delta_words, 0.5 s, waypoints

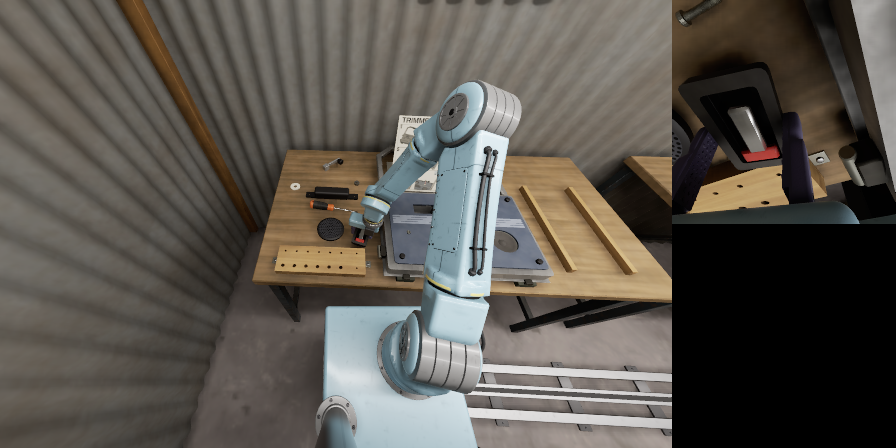R 122 699 439, 0 100 0, 95 0 -33, 55. Base. Head 0 55. Camera 741, 0 82 57, 100 0 0

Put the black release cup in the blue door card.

R right 80 up 114 away 43 cw 22 close 9
